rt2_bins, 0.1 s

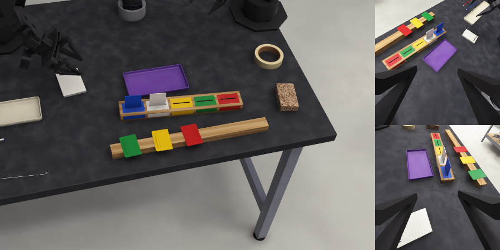R 392 -215 151, 20 69 -69, 98 -14 13, 66. L 284 178 250, 35 -50 -79, -72 -68 11, 66. Camera 1540 -205 1326, -59 18 -79, 20 98 7

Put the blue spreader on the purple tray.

0 140 140 125 128 133 131 0 128 128 128 128 128 128 0
